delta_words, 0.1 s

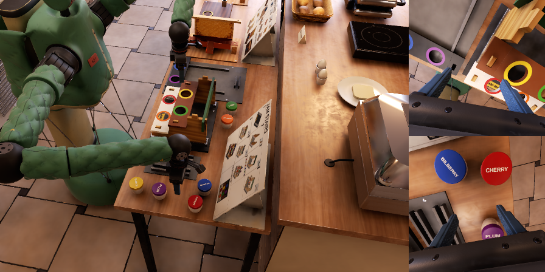R -70 1075 715, 0 100 0, -17 0 -99, 75. L -88 977 1249, 0 100 0, 11 0 -99, 95. Base. Camera 1150, 2 75 66, 100 -2 0

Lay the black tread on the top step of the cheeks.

R right 0 L left 5 down 3 away 28 cw 17 B500500500
